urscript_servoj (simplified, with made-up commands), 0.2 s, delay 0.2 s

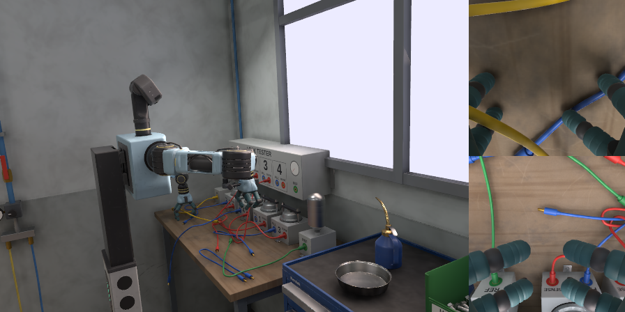R joints 88 59 -96 121 85 -84 -27, 395 -203 201, 0 0 -100, 0 100 0, 23, tips 18 -20 109, 19 20 109, -19 20 109, -19 -20 109. L joints 38 86 -80 108 72 -51 -157, 319 418 14, 1 -1 -100, 100 -8 1, 91, tips 18 53 131, 19 -54 131, -19 -52 131, -19 23 127. Torso joints 824. Base. Camera -251 -1458 674, 42 89 -17, 89 -44 -7
right: servoj([1.5379, 1.0287, -1.6743, 2.1198, 1.4917, -1.4722, -0.4759])
right: rq_move(202)
right: set_thumb([0.018, -0.020, 0.109])
right: set_index([0.019, 0.020, 0.109])
right: set_middle([-0.019, 0.020, 0.109])
right: set_ring([-0.019, -0.020, 0.109])
left: servoj([0.6592, 1.5058, -1.3980, 1.8820, 1.2493, -0.8862, -2.7418])
left: rq_move(48)
left: set_thumb([0.018, 0.053, 0.131])
left: set_index([0.019, -0.054, 0.131])
left: set_middle([-0.019, -0.052, 0.131])
left: set_ring([-0.019, 0.023, 0.127])
set_torso([0.824])
set_base([0.000, 0.000, 0.0000])

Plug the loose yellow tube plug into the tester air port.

right: servoj([1.5409, 1.0263, -1.6720, 2.1178, 1.4957, -1.4761, -0.4757])
right: rq_move(203)
right: set_middle([-0.019, 0.019, 0.109])
left: servoj([0.6751, 1.4804, -1.3823, 1.8635, 1.2474, -0.9255, -2.7352])
left: rq_move(124)
left: set_thumb([0.018, 0.038, 0.131])
left: set_index([0.019, -0.030, 0.130])
left: set_middle([-0.019, -0.028, 0.130])
left: set_ring([-0.019, 0.027, 0.127])
set_torso([0.823])
set_base([0.000, 0.000, -0.0011])
